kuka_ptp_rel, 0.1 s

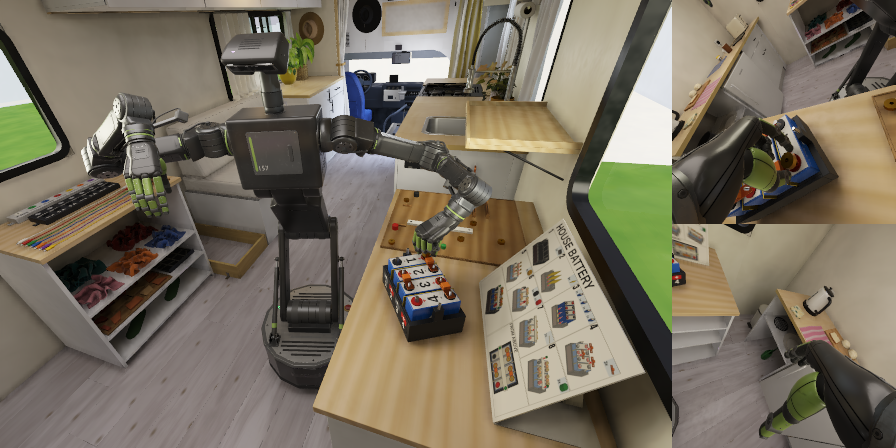R joints 86 62 -46 129 -92 95 -139, 380 -210 382, 0 -1 -100, 92 39 0, 96, tips 15 -12 123, 21 106 124, 4 106 125, -13 107 122, -28 104 102. L joints -34 66 39 99 108 -89 -82, 287 462 134, 1 0 -100, -24 97 0, 11, tips 5 -29 125, 25 -64 126, 7 -44 69, -10 -42 62, -21 -40 56. Torso joints 457. Base. Camera 1005 282 726, -82 -10 -56, -7 100 -7

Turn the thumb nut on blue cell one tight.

L: GRIP(14.5)
L: SET_thumb({thumb_x 1.8, thumb_y -1.8, thumb_z 0.0})
L: SET_index({index_x 1.0, index_y 1.2, index_z 0.8})
